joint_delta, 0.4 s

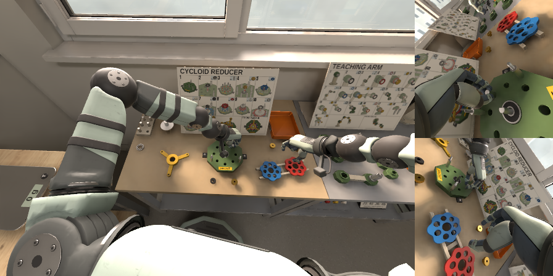R joints 146 38 2 122 -3 -4 -71, 453 -226 121, 0 1 -100, 71 71 1, 26, tips 13 12 105, 12 66 105, 5 36 62, -9 34 56. L joints 106 17 50 102 18 14 -59, 494 -19 44, 2 -4 -100, -64 77 -4, 5, tips 13 -30 104, 20 -47 106, 5 -47 105, -8 -36 46. Torso joints 646. Base. Head 12 56. Camera 124 14 637, 54 12 -83, 21 -98 0

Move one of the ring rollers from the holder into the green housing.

R500500500500500500500501t500499500i500500500m500500500r500500500 L500500500500500500500503t500501500i500498500m500498500r500500501 B500500500
